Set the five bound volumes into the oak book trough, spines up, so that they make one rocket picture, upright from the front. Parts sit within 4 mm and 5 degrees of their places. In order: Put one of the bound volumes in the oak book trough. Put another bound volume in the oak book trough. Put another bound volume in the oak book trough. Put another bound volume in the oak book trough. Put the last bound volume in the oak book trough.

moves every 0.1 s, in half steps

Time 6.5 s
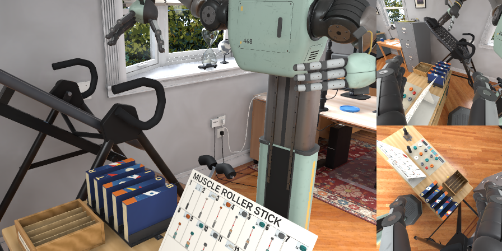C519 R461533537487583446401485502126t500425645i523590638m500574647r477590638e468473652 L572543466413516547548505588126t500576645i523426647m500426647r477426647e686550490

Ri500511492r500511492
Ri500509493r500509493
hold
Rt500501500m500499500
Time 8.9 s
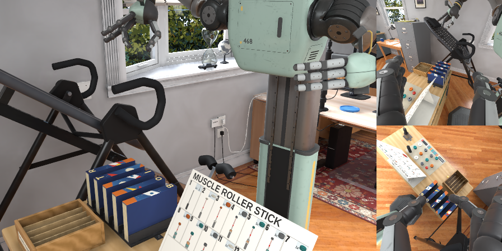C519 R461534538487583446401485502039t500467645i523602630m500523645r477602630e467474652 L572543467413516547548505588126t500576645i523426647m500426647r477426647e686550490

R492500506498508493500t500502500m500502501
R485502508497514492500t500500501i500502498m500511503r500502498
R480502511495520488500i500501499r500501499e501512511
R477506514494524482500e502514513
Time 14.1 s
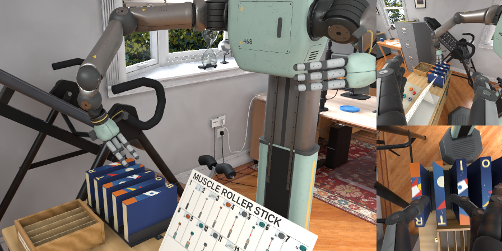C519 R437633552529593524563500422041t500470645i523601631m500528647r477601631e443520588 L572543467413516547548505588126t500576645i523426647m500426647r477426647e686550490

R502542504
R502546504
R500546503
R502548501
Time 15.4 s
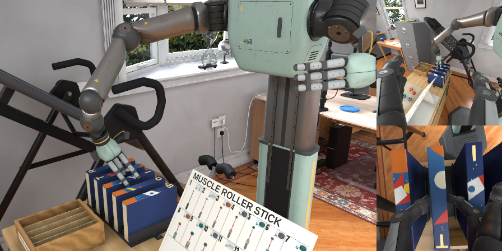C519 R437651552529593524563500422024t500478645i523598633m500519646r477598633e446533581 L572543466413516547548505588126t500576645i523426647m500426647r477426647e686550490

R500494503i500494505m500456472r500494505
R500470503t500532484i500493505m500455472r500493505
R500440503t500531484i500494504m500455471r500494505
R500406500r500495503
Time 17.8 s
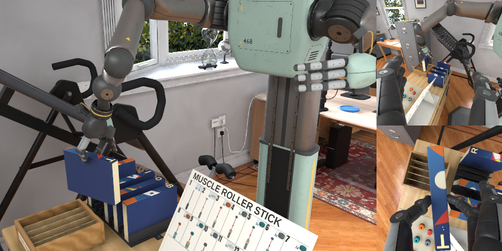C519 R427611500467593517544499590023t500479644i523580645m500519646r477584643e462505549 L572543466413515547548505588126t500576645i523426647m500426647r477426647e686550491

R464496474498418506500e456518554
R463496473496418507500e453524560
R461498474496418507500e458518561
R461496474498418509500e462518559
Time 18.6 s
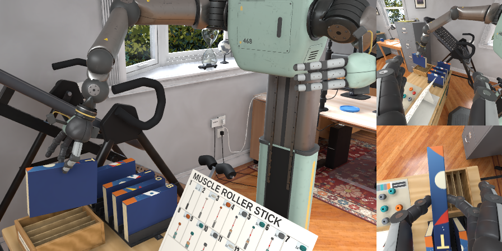C519 R411614488461588473441499581023t500479644i523580645m500519646r477584643e448511571 L572543466413516547548505588126t500576645i523426647m500426647r477426647e686550491

R491558498499482502500e501544498
R499566502e507544485
R502558501
R503534503
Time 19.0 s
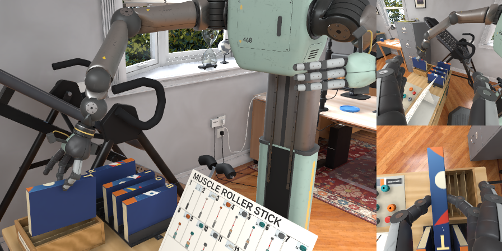C519 R410628487462588471438499578023t500479644i523580645m500519646r477584643e449520570 L572543466413516547548505588126t500576645i523426647m500426647r477426647e686549491

R503510505499498502500
hold
hold
hold
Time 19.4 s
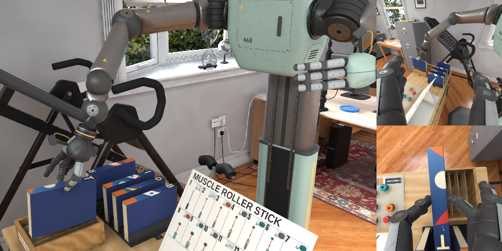C519 R410628487462588470437499577023t500479644i523580645m500519646r477584643e449521570 L572543467413516547548505588126t500576645i523426647m500426647r477426647e686549491

hold
R502498504500502500500
R502502504498504499500
R502504504
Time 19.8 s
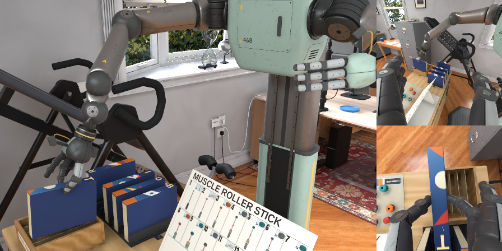C519 R410629487462588471438499579023t500479644i523580645m500519646r477584643e449522570 L572543466413516547548505588126t500576645i523426647m500426647r477426647e686549491

R503504503
R503504503
R505506504
R507504504
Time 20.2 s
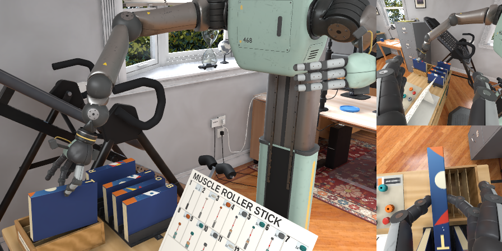C519 R411631487462588471438499579023t500479644i523580645m500519646r477584643e449523569 L572543466413516547548505588126t500576645i523426647m500426647r477426647e686549491

R509504502
R510504504
R508506507
R505506507
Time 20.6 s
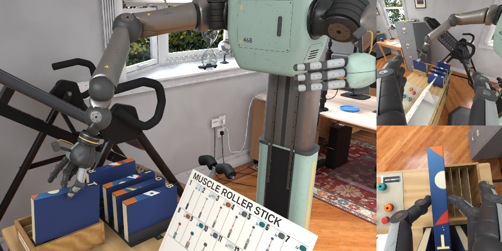C519 R412634488462588471438499579023t500479644i523580645m500519646r477584643e449524569 L572543466413516547548505588126t500576645i523426647m500426647r477426647e686549491

R503506505
hold
hold
hold
R502500504
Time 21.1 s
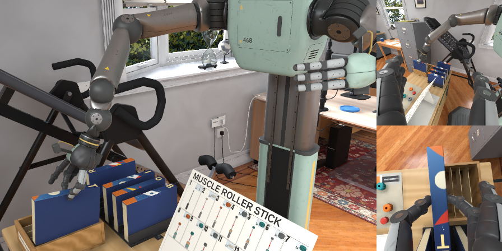C519 R413635488462588471438499579023t500479644i523580645m500519646r477584643e450525569 L572543466413516547548505588126t500576645i523426647m500426647r477426647e686549491

R499508504
R497522500503500497500
R493534496507500492500e519538474
R488546492509500489500e531558461
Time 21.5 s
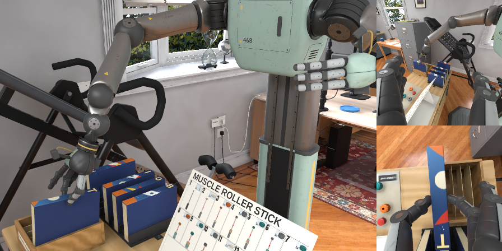C519 R411640487464589473438499578023t500479644i523580645m500519646r477584643e452530566 L572543467413516547548505588126t500576645i523426647m500426647r477426647e686550491

R488554492510500488500t500530485i500501499m500456473
R492542493508500491500t500528487m500458476
R494528498505500494500t500521491m500468484r500504498
R497512500t500507498i500500501m500488496r500501499
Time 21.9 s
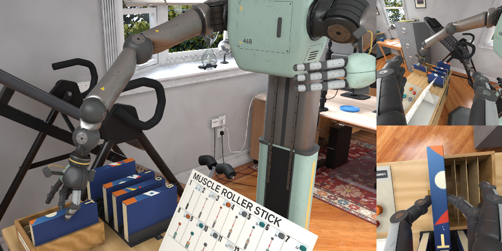C519 R409651485472593479438499578024t500479644i523580644m500520646r477584643e461541556 L572543466413516547548505588126t500576645i523426647m500426647r477426647e686550491

Rt500499500i500499501m500499500r500499500
Rm500499500r500499501
Rt500499500m500500499
hold
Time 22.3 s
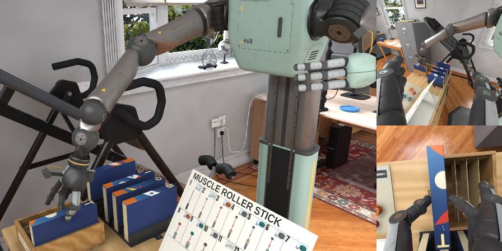C519 R409651485472593479438499578028t500477644i523579645m500522647r477585643e461541556 L572543467413516547548505588126t500576645i523426647m500426647r477426647e686550491

R500500503t500498500i500505497m500502500r500502499
Rt500498500m500502500r500503498
Rt500498500i500504498
Rt500499500
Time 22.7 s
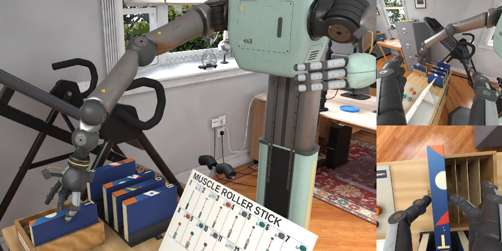C519 R409651485471593479438499578031t500475644i523583643m500524646r477586642e462542555 L572543466413515547548505588126t500576645i523426647m500426647r477426647e686550491

Ri500507496r500507495
Ri500511493r500512492
Ri500511493r500510493
R500494503t500497500i500509493m500502500r500513490
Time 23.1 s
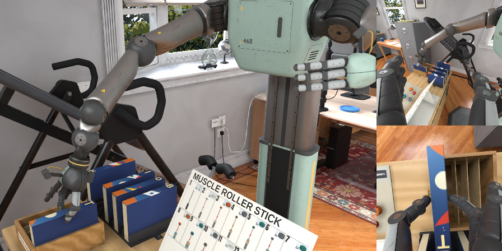C519 R409651485471593479438499578032t500475644i523593637m500524646r477592638e462542555 L572543466413515547548505588126t500576645i523426647m500426647r477426647e686550491

R500474503t500495500i500506495m500504500
R503452503i500507494
R508444507i500508493r500504496
R518452513
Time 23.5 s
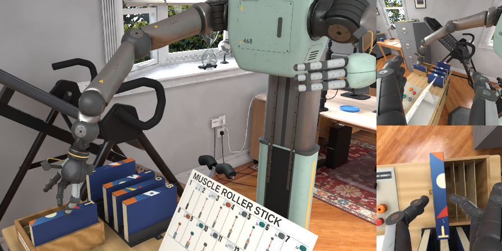C519 R410643485471593479438499578040t500470645i523600632m500528646r477601631e457535559 L572543466413515547548505588126t500576645i523426647m500426647r477426647e686550491

R543470524497500503500i500503497r500502498
R572488536496500505500r500504496
R594498547493500505500i500503497r500504496
R605498553492500506500
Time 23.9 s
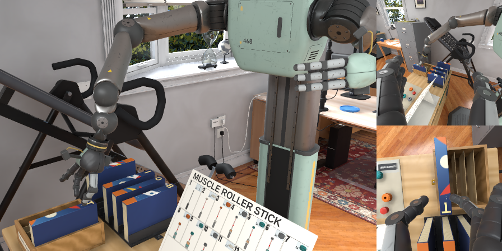C519 R423639491468592476438499579041t500470645i523600632m500528646r477599632e449528570 L572543466413515547548505588126t500576645i523426647m500426647r477426647e686550491

R612500557492500506500
R613500556492498506500
R615502554493498508500
R613502556493500508500
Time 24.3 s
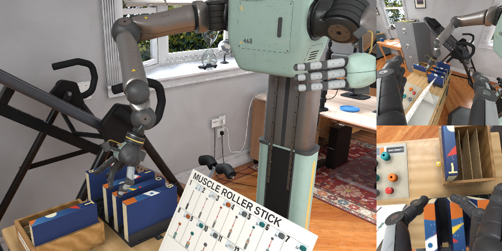C519 R448639503463588470438500578041t500470645i523601631m500528646r477599633e446529578 L572543467413515547548505588126t500576645i523426647m500426647r477426647e686550491

R606502552492500506500r500504496
R596502548492500506500e509522487
R574504537495500506500e510522479
R547502522
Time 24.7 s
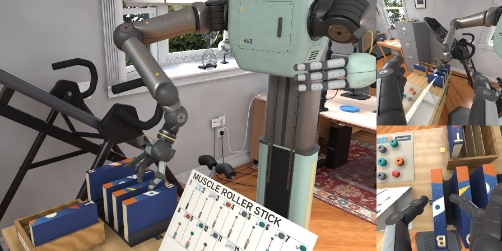C519 R468640512458584466438501578041t500470645i523601631m500528646r477598633e448533577 L572543466413515547548505588126t500576645i523426647m500426647r477426647e686550490

R522502514r500504496
hold
hold
hold
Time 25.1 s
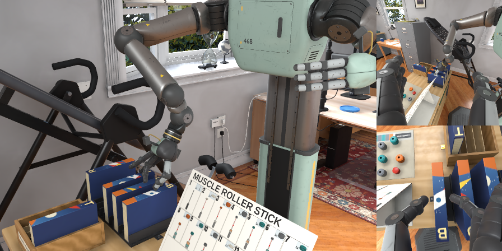C519 R471640514458584466438501578041t500470645i523601631m500528646r477598633e449535576 L572543466413516547548505588126t500576645i523426647m500426647r477426647e686550490

R500510503r500504496
R502524501499498502500
R500534503
R499536504t500501500i500502498m500499500
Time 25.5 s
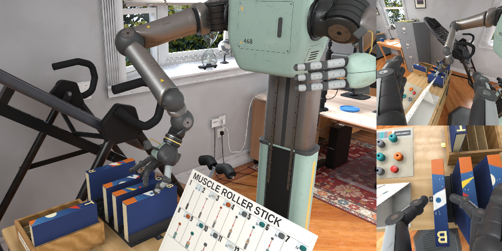C519 R471645514458584466437500578041t500470645i523601631m500528646r477598633e449537575 L572543466413515547548505588126t500576645i523426647m500426647r477426647e686550490

R500532503t500504500m500495500r500505496
R500528503t500508500m500492500
R500514503t500511500m500489500
R500504503t500503500i500502498m500495499
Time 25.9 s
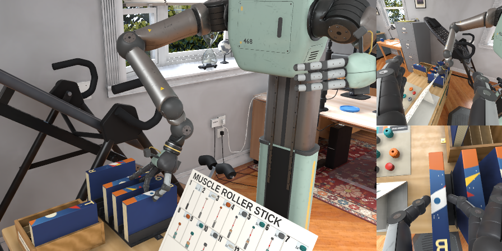C519 R471650514458584466437500578028t500476645i523600631m500521647r477601630e450540574 L572543466413516547548505588126t500576645i523426647m500426647r477426647e686550490

Rt500513496i500500499m500480492r500499501
Rt500524489i500497502m500464480r500496504
Rt500531484i500495504m500456472r500493506
Ri500495503r500492506
